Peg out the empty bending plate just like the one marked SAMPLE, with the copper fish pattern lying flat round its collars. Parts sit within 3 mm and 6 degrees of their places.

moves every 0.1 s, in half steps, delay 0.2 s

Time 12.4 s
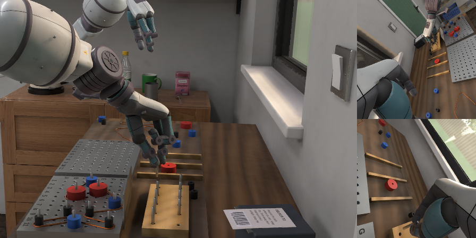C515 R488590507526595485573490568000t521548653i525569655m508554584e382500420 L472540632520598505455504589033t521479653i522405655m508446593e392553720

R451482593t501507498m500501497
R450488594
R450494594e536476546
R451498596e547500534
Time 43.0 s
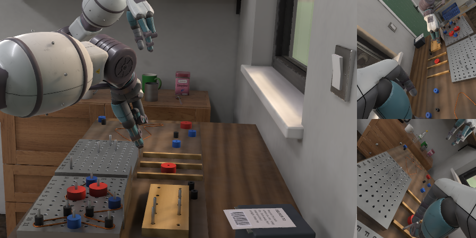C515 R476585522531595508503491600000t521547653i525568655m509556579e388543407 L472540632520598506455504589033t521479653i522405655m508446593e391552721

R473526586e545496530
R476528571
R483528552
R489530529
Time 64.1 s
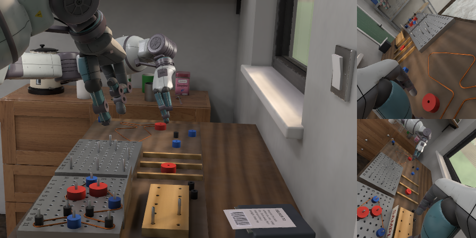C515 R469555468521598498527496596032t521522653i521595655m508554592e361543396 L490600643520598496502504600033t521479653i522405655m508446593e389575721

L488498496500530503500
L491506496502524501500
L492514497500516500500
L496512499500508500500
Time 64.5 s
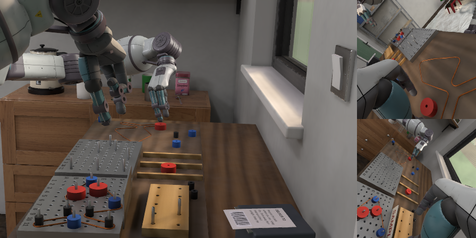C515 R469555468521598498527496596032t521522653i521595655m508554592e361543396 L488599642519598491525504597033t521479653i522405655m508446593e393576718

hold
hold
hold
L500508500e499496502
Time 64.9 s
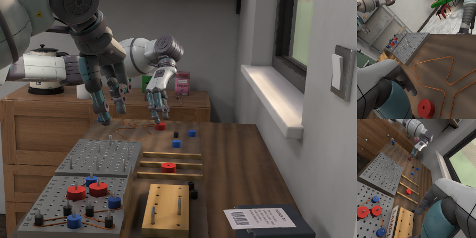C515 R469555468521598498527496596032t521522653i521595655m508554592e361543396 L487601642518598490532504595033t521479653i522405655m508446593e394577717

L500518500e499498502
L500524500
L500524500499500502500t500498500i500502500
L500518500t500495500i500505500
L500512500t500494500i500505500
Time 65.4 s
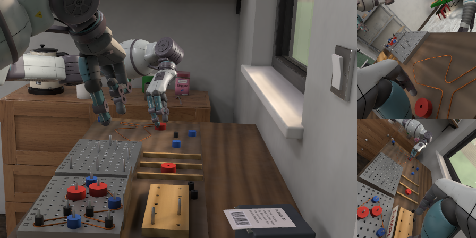C515 R469555468521598498527496596032t521522653i521595655m508554592e361543396 L487604641518598490532504595033t521479653i522405655m508446593e394577718

Lt500495500i501505500
Lt500495500i501505500
L500502500t500495500i500505500
Lt500495500i500505500
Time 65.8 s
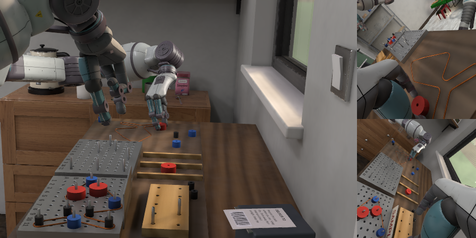C515 R469555468521598498527496596032t521522653i521595655m508554592e361543396 L487607642517598490532504595026t521474654i522410655m508446593e393578718

Lt500495500i500505500
L500500500t500498499i500502499
L500488497t501495499i501505499m500500498
L497474490t501492498i501507498m500501496
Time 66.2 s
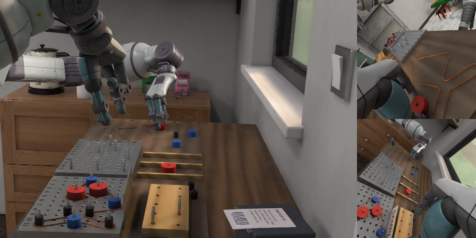C515 R469555468521598498527496596032t521522653i521595655m508554592e361543396 L486607642517598490532504595020t521471654i523415655m508446593e393578718

R500500500 L489462470t501493499i501506499
L480458446t500496499i500504499m500500496
L471460423m500500496e520488490
L466466410e525486486
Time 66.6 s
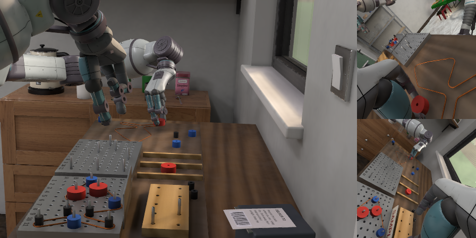C515 R469555468521598498527496596032t521522653i521595655m508554592e361543396 L485601637517598490532504595019t521470653i523415655m508447589e395578717

L464470403i500503500m500499498
L464472403500500500500
L464476403t501495499i501505499m500499499
L464478403t501496500i501505499m500500499e536496474
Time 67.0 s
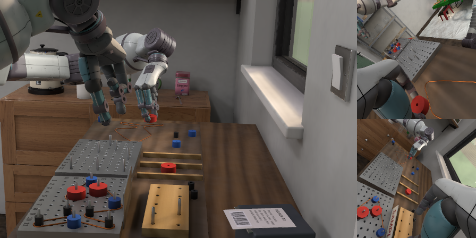C515 R469555468521598498527496596032t521522653i521595655m508554592e361543396 L478594618517598491532503595020t521470653i522415655m508446585e399575714

L462482402t501495499e538494471
L463484400t500496499e542496466
L463486400i500503499e545498461
L463488400i500504499e545498458
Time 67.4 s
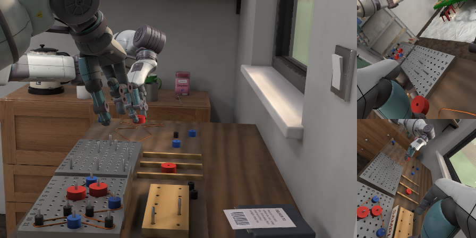C515 R469555468521598498527496596032t521522653i521595655m508554592e361543396 L470590597517598491532503595020t522470653i523415655m508445584e407575708

L464494403t500495499i500505499e544500455
L465496408t500494499m500500499e543500454
L470504422i501506499m500500498e536504460
L476510437t501493499i501507499m500499497e528506468
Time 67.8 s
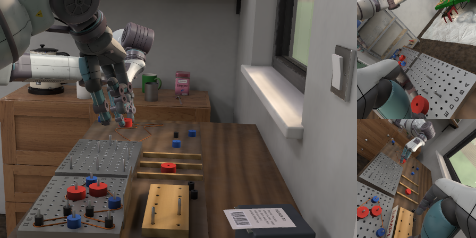C515 R469555468521598498527496596032t521522653i521595655m508554592e361542396 L462588576517598491532503595020t521470653i523415655m508445584e418574699

L485518460m500499497
L491518479i501506499m500499497
L497512493t500496500i500504500m501500500
L498506499t500497500m500501502
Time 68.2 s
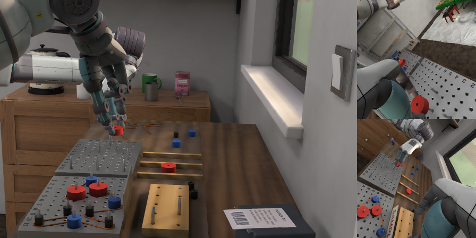C515 R469555468521598498527496596032t521522653i521595655m508554592e361543396 L458590564517598491532503595020t522470653i523415655m508444581e424575691

L500502500498500499500m500501504
Li501504499
hold
L502506501
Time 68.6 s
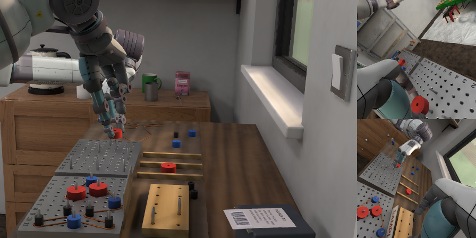C515 R469555468521598498527496596032t521522653i521595655m508554592e361543396 L457591564518598490532504595020t521470653i522415655m509445583e424576691

L503514502
L502518501
L502516501
hold
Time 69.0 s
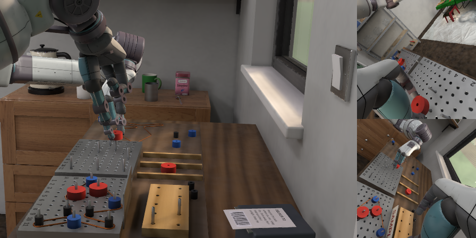C515 R469555468521598498527496596032t521522653i521595655m508554592e361543396 L458593564517598490532504595020t521471653i523415655m509445584e424577691

L500502500
hold
hold
L500512500
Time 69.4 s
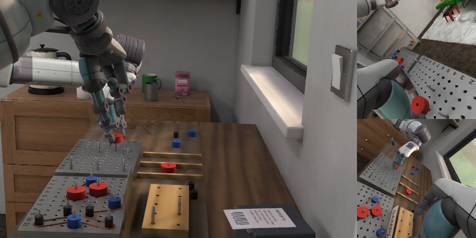C515 R469555468521598498527496596032t521522653i521595655m508554592e361543396 L458595564518598490532504595020t521471653i523415655m509445584e423578692

L500524500
L500532500
L502530501t500497499i500503499m500500501
L502520501t500499500i500501500
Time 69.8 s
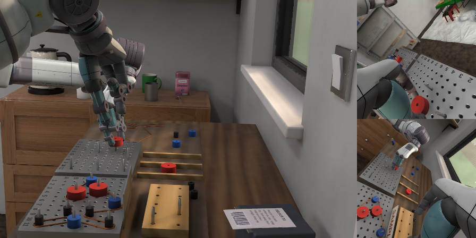C515 R469555468521598498527496596032t521522653i521595655m508554592e361543396 L458598564517598490532504595020t521471653i523415655m509445584e423579692

L500508500t500501500i500499500m500500499
Lm500500499
Lt500501500i500499500
L500500500t500501500i500499500
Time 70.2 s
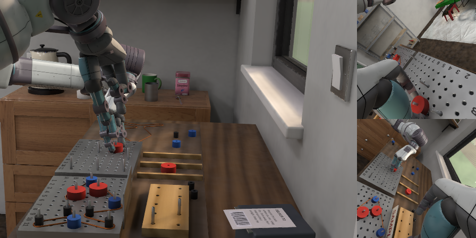C515 R469555468521598498527496596032t521522653i521595655m508554592e361543396 L458602564518598490532504595022t521471653i523414655m509445584e422582692

Lt500503500i500497500
Lt500506500i499494500m500500503
Lt500505500m500500506
Lt500502500m500500507
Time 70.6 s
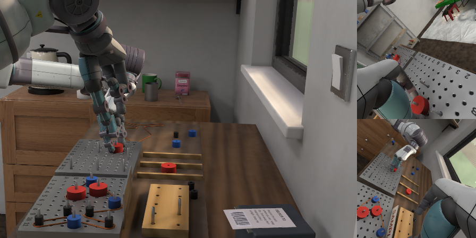C515 R469555468521598498527496596032t521522653i521595655m508554592e361543396 L458602564518598490532504595025t521473653i523412655m509445584e422582692

Lt500497500i500502500m500500506
L500490500
L500476500t500494499i500506499m499500500e506480499
L499452504t500498500i500503500m500500501
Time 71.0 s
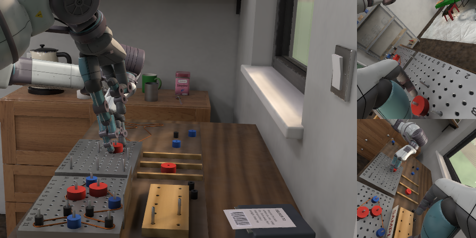C515 R469555468521598498527496596032t521522653i521595655m508554592e361543396 L458602564518598490532504595028t521475653i522409655m509446592e422582692

L497432510t500498500i500503500
L491424533t501495499i501505499m500500498
L484430560500502500500t500499500i500501500m500500501
L478446585t500501500i500498500m500500501e452472557
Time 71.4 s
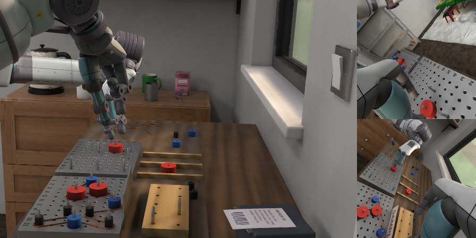C515 R469555468521598499527496596032t521522653i521595655m508554592e361543396 L458590566518598490532504595022t521472653i522413655m509446593e423577692

L474466599e434478568
L473482603502502501500e424488571
Re502506501 L473494606e418494570
L473504606e410498571
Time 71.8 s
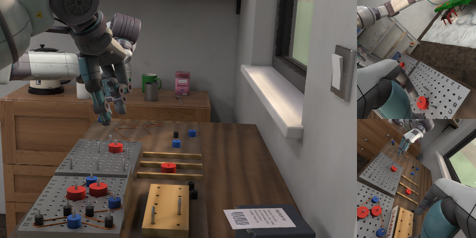C515 R469555468521598499527496596032t521522653i521595655m508554592e361543396 L453580584518598489533504594022t521471653i523412655m509446593e413571704

L472510605502502501500e406498566
L472514605e403494561
L472518605502502501500e402492555
L472520605e398488550
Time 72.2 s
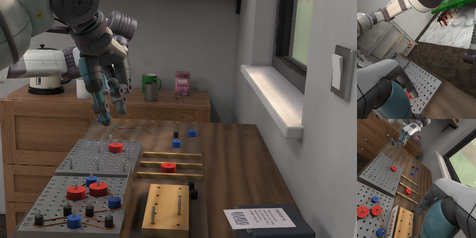C515 R469555468521598499527496596032t521522653i521595655m508554592e361543396 L447581606518598489534504594023t521472653i522412655m509446593e395570718

L473526603500502503500e393484547
L473530603
L473532603502502501500
L474534599
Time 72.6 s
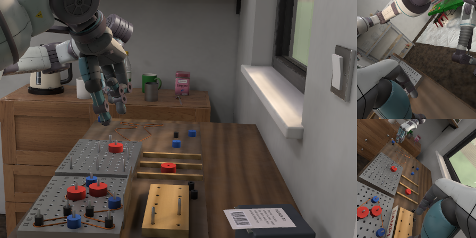C515 R469555468521598499527496596032t521522653i521595655m508554592e362543396 L441585628518598489535504593023t521472653i522412655m509446593e372568730

L476538596502502501500
L477540587
L482540573
L487536550
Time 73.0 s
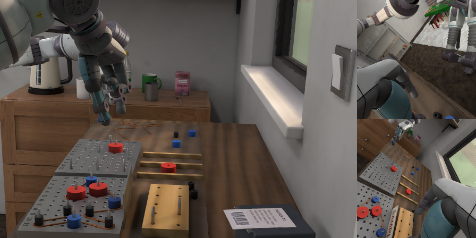C515 R469555468521598499527496596032t521522653i521595655m508554592e362543396 L436593649518598489537504593023t521472653i522412655m509446593e350562735

L492534529
L496524512
L499512504
hold
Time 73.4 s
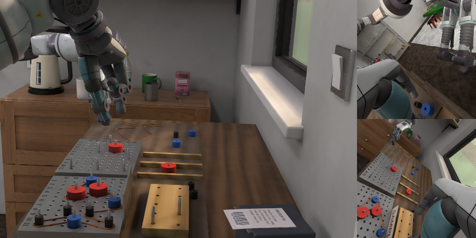C515 R469555468521598499527496596032t521522653i521595655m508554592e362543396 L433600659518598489537504593023t521472653i522412655m509446593e340557737

hold
L500500500
L501508498
L501518498498502499500
L500524500
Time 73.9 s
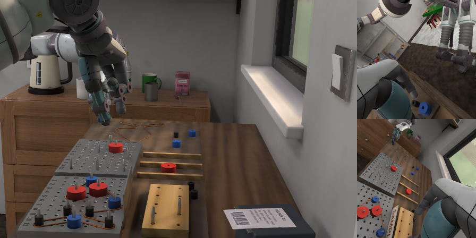C515 R469555468521598498527496596032t521522653i521595655m508554592e362543396 L433601659518598489536504593023t521472653i522412655m509446593e339557737

L500524500500500500500t500499500i500501500
L500518500t500495500i500505500
L500512500
Lt500496500i500505500
